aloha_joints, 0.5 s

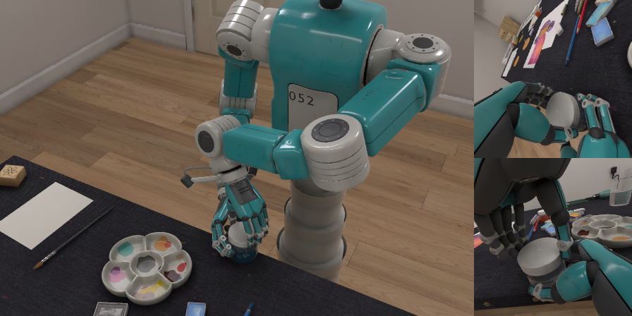R joints -21 18 -20 123 9 -20 69, 281 -34 20, 37 83 -42, 92 -39 3, 43, tips 10 5 82, 15 58 83, 4 58 82, -7 28 37, -14 27 34. L joints 87 -8 -105 93 -111 113 -16, 283 -33 51, 0 0 -100, -47 -88 0, 45, tips 10 -4 83, 13 -59 83, 2 -59 83, -8 -54 80, -19 -56 72. Torso joints 294. Camera 805 246 661, -69 -38 -61, -48 88 -1
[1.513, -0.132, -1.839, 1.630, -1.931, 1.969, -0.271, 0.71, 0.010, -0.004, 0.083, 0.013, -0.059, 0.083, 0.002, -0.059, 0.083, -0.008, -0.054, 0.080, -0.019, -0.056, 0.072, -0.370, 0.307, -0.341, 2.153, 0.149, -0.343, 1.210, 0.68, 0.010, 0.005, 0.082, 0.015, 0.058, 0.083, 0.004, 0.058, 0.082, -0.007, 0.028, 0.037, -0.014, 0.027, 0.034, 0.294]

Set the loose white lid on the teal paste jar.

[1.429, -0.077, -1.799, 1.726, -2.137, 2.006, -0.461, 0.48, 0.011, -0.028, 0.079, 0.012, -0.046, 0.082, 0.003, -0.050, 0.082, -0.007, -0.051, 0.080, -0.019, -0.055, 0.072, -0.370, 0.307, -0.341, 2.152, 0.149, -0.343, 1.210, 0.44, 0.012, 0.032, 0.076, 0.015, 0.044, 0.082, 0.004, 0.045, 0.080, -0.007, 0.028, 0.037, -0.014, 0.026, 0.034, 0.294]
